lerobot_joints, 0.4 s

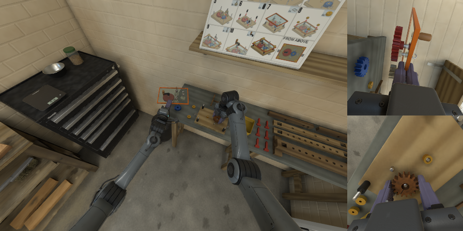R joints 45 3 10 57 -24 -102 -100, 653 -299 41, 0 0 -100, 91 41 0, 52. L joints 27 4 -36 70 13 -5 108, 735 24 114, 95 -30 0, 0 0 100, 6. Torso joints 666. Base. Head 0 56. Camera 231 0 707, 56 0 -83, 0 -100 0
{"right_j1.pos": 44.5, "right_j2.pos": 3.1, "right_j3.pos": 10.0, "right_j4.pos": 56.8, "right_j5.pos": -23.7, "right_j6.pos": -102.1, "right_j7.pos": -100.3, "right_grip.pos": 55, "left_j1.pos": 27.1, "left_j2.pos": 4.0, "left_j3.pos": -35.8, "left_j4.pos": 69.6, "left_j5.pos": 13.0, "left_j6.pos": -4.6, "left_j7.pos": 108.0, "left_grip.pos": 6, "t1.pos": 666.2, "forward.pos": 0.0, "left.pos": 0.0, "turn_left.pos": 0.0, "pan.pos": -0.1, "tilt.pos": 56.0}

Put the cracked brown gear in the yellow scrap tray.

{"right_j1.pos": 46.9, "right_j2.pos": 4.1, "right_j3.pos": 16.2, "right_j4.pos": 61.5, "right_j5.pos": -27.5, "right_j6.pos": -110.1, "right_j7.pos": -105.6, "right_grip.pos": 43, "left_j1.pos": 27.1, "left_j2.pos": 3.9, "left_j3.pos": -35.8, "left_j4.pos": 69.3, "left_j5.pos": 13.3, "left_j6.pos": -3.7, "left_j7.pos": 108.0, "left_grip.pos": 0, "t1.pos": 666.3, "forward.pos": 0.0, "left.pos": 0.0, "turn_left.pos": 0.0, "pan.pos": -0.1, "tilt.pos": 56.0}
